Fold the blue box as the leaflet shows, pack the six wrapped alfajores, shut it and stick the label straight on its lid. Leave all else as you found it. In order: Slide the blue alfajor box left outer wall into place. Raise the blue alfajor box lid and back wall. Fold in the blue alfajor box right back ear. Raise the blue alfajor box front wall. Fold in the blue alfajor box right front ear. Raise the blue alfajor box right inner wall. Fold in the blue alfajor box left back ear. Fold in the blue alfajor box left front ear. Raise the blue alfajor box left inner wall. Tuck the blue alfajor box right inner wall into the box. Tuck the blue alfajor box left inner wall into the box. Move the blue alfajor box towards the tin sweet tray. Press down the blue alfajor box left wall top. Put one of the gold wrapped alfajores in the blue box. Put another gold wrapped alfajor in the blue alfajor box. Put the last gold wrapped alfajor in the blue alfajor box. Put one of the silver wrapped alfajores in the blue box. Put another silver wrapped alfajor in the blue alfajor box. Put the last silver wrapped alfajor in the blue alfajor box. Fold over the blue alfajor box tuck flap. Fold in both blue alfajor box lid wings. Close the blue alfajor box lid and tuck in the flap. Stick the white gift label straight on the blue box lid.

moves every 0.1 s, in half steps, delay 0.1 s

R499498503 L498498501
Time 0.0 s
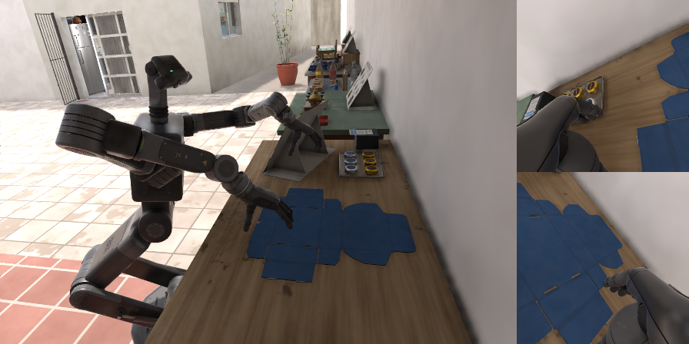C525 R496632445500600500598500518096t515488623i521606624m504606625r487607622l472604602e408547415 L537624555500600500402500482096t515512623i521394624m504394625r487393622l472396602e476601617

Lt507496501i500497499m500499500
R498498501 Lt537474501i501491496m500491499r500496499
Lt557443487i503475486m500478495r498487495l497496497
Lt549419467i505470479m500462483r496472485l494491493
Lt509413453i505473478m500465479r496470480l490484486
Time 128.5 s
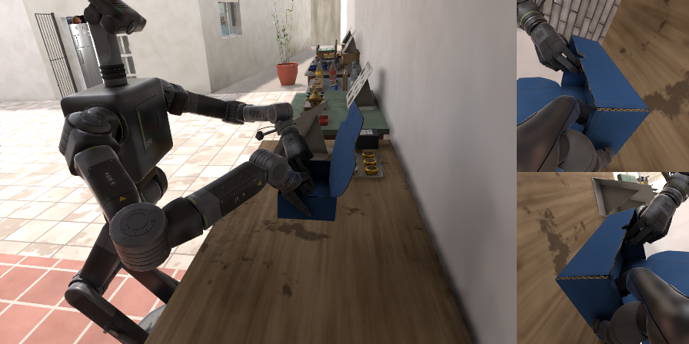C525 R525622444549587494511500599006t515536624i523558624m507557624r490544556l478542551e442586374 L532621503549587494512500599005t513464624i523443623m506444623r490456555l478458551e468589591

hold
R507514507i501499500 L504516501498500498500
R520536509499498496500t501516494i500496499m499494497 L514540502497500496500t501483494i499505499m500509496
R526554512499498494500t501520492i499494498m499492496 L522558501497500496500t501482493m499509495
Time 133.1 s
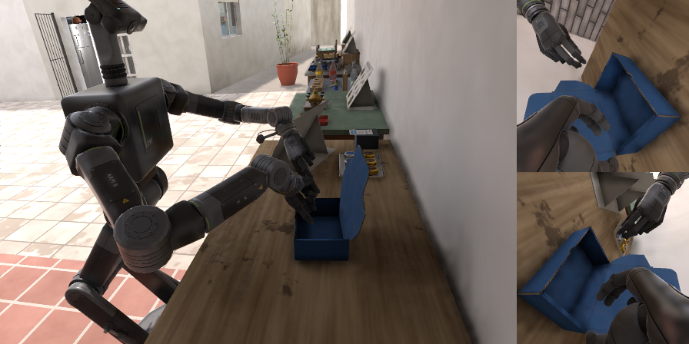C525 R526623444549587491519500598045t515517624i524577625m507577625r490541567l478539560e442587374 L533624512549587498503501600038t514480624i523427625m506426625r490460567l479461559e463588597

R459408482504530514500t500495500i500504500m500504500 L467416574500474512500t501501500i500498500m500499500
R458412480504532514500t500495500i500505500m500504500 L466418578498472514500
R458412478504534514500m500504500 L466420580498472514500t500502500m500499500
R456414479506534513500t500495500i500505500m500505500 L466422580498472514500m500499500
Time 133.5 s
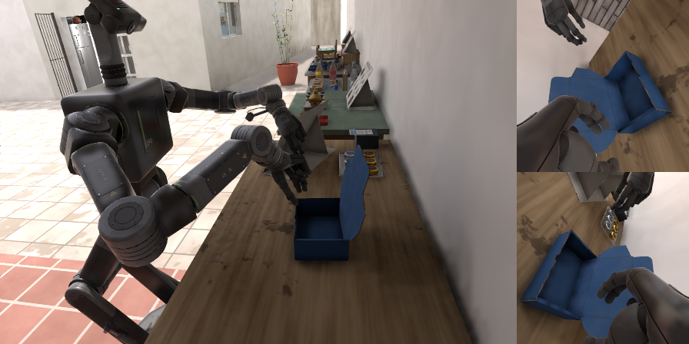C525 R517605440539591484539499592055t515512624i524582625m507582625r490540566l478539560e440580370 L526608527542591505486501599040t515481624i523425625m506425625r490460567l479461559e457579607

R456414479506534513500e498454484 L466422582496472515500i500499500m500499500
R456416479508534511500t500494500i500505500m500505500 L466424582496470515500
R456418477508534511500t501496500 L467426584496470513500t500501500m500499500
R456420477508534511500t501494500i500506500m500506500 L464426583496470513500
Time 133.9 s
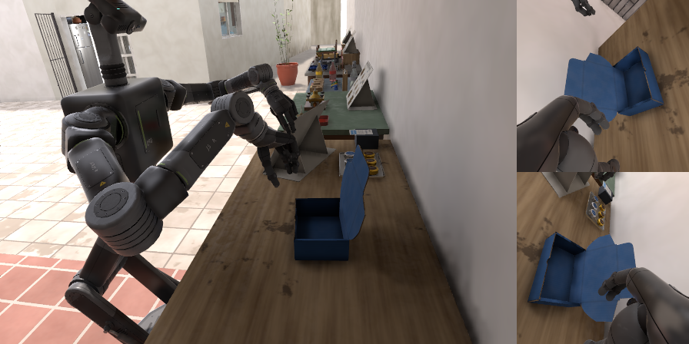C525 R509589436528594481559499581066t514507624i524587625m507587625r490540566l478539560e440572367 L519593543531594510467501594042t515482624i523424625m506424625r490460567l479461559e448570616

R465434481507526509500 L472440567496476511500
R480462489505516505500t500497500 L484466537
hold
hold
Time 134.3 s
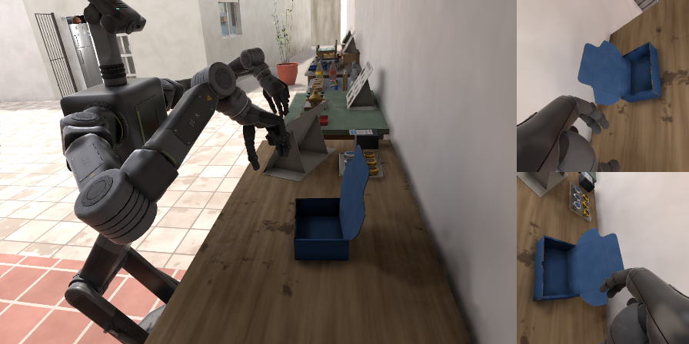C525 R502577433519596481572499569077t515501624i524593625m507593625r490540566l478539560e439566366 L513582556524596512453501588043t515483624i523424625m506424625r490460567l479461559e440564621

hold
hold
hold
R497498496 L496496501
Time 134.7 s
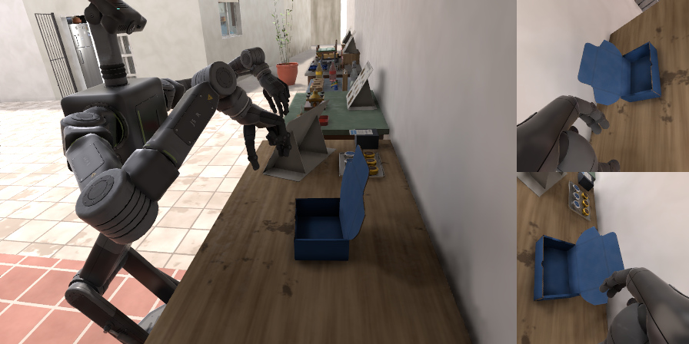C525 R502577433518597481573499569077t515501624i524593625m507593625r490540566l478539560e439566366 L514582556523597512453501588043t515483624i523424625m506424625r490460567l479461559e440564621

L496496499
L496496499
hold
hold
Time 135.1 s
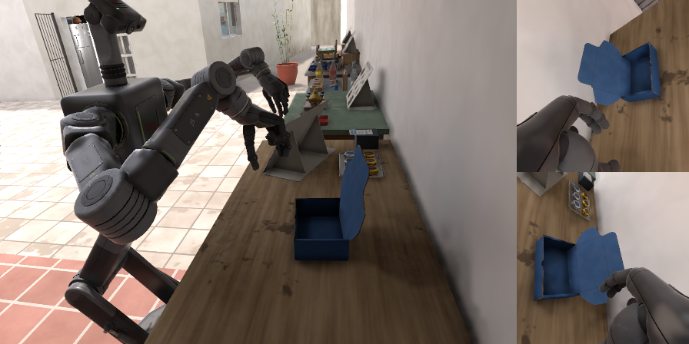C525 R502577432519596481573499569077t515501624i524593625m507593625r490540566l478539560e439566366 L513582556523597512453501588043t515483624i523424625m506424625r490460567l479461559e440564621

hold
B501504503
B504511508
B508519514
B511528520
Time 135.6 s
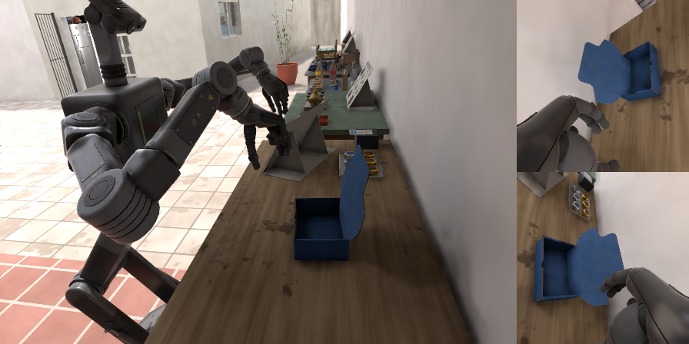C525 R503577434519597482572499569077t515501624i524593625m507593625r490540566l478539560e441566368 L513582558523596513452500588043t515483624i523424625m506424625r490460567l479461559e440564623

B513536527
B516543532
B518550536
B520556540
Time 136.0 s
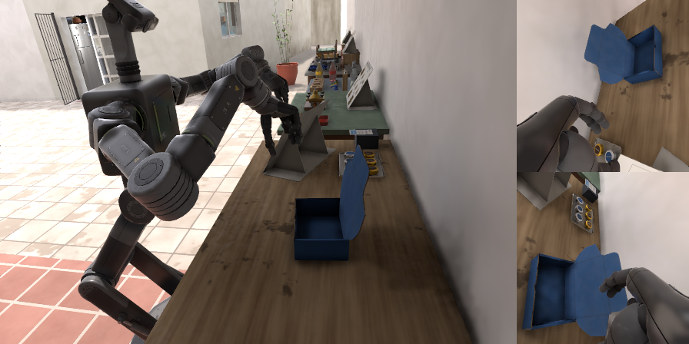C525 R514577456520597483567499575077t515501624i524593625m507593625r490540566l478539560e457566385 L515582580522597514446500584043t515483624i523424625m506424625r490460567l479461559e436563639

B521559543
B522563546
B523566548
B523565548
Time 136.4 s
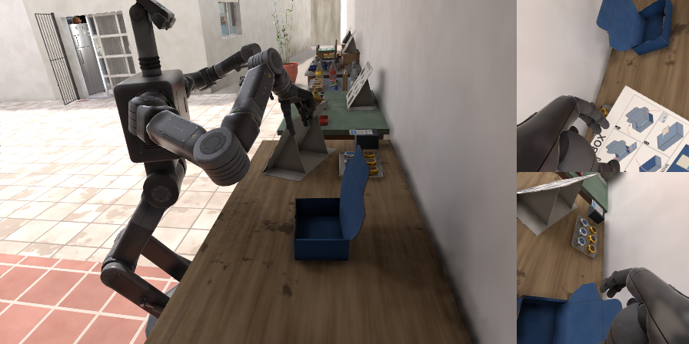C525 R528577494522597486557499582077t515501624i524593625m507593625r490540566l478539560e480566416 L514582617520597517436500576043t515483624i523424625m506424625r490460567l479461559e429564666

B523566548
B522564546
B522563545
B520558543
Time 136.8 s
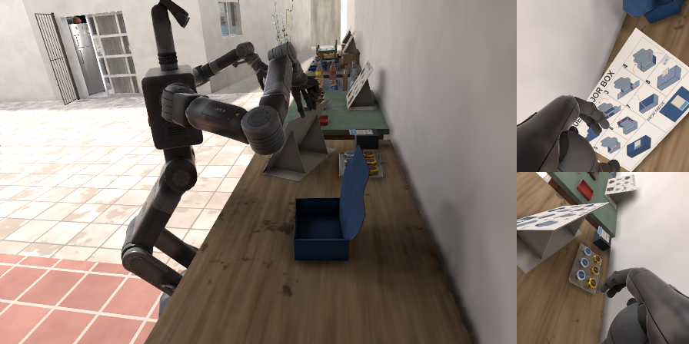C525 R538577539524597489545499589077t515501624i524593625m507593625r490540566l478539560e501566455 L507582659518597519426500567043t515483624i523424625m506424625r490460567l479461559e416564695

B519554540
B517547535
B515541530
B512534524
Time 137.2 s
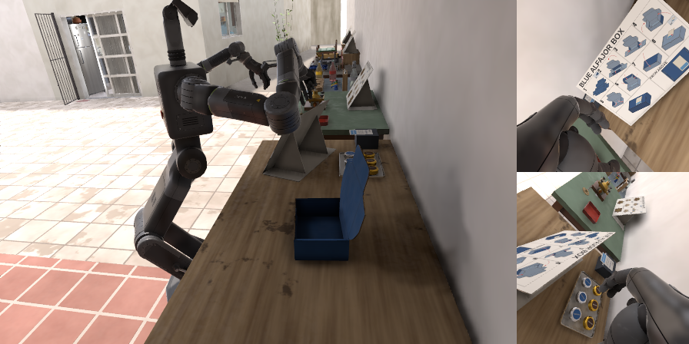C525 R542577577525596491534500594077t515501624i524593625m507593625r490540566l478539560e515566489 L496582693515597521418501558043t515483624i523424625m506424625r490460567l479461559e402563718

R498498493500500500500 B510525518
B507517513
B503508507
R500500494 B505506502
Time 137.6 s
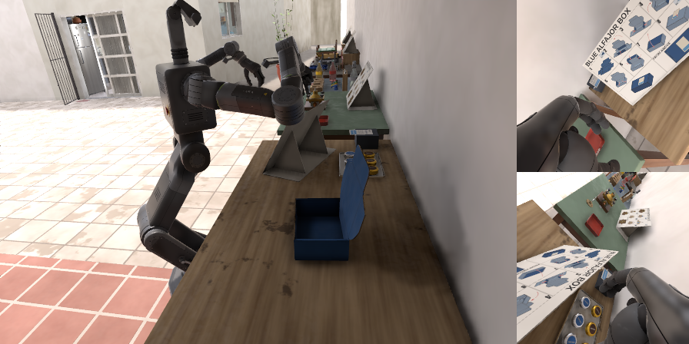C525 R542577596525596492529500596077t515501624i524593625m507593625r490540566l478539560e520566506 L490582710514597522415501553043t515483624i523424625m506424625r490460567l479461559e395564729

B515511499
B527521499
B538529500
B543533500
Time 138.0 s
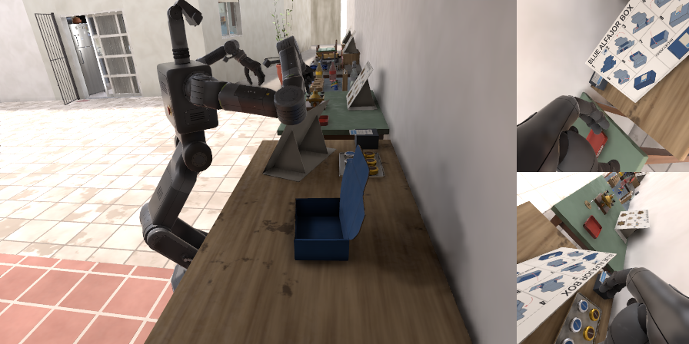C525 R544577600526596494529499596077t515501624i524593625m507593625r490540566l478539560e524566514 L492581713515596523415500553043t515483624i523424625m506424625r490460567l479461559e397564735

B542532500
B535528499
B525519499
B511509500
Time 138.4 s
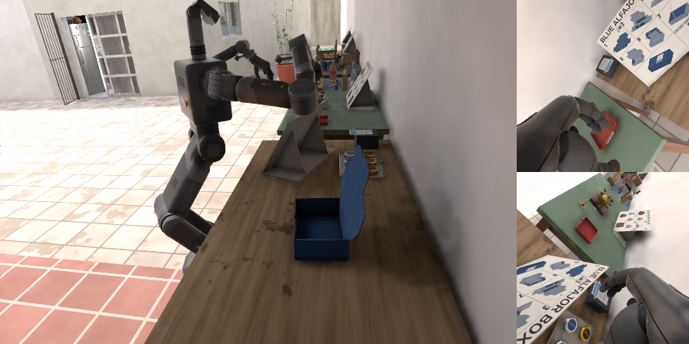C525 R556578624525597492529500596077t515501624i524593625m507593625r490540566l478539560e534566533 L504583737514597521415501553043t515483624i523424625m506424625r490460567l479461559e408564754

hold
hold
hold
hold
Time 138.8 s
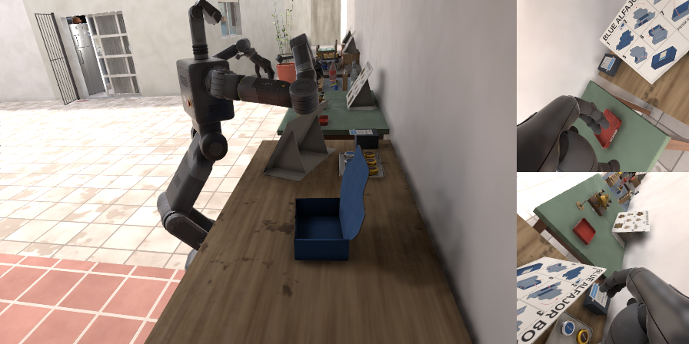C525 R556577624526596493529499596077t515501624i524593625m507593625r490540566l478539560e535565535 L504581737514596522415501553043t515483624i523424625m506424625r490460567l479461559e409563757

hold
hold
hold
hold
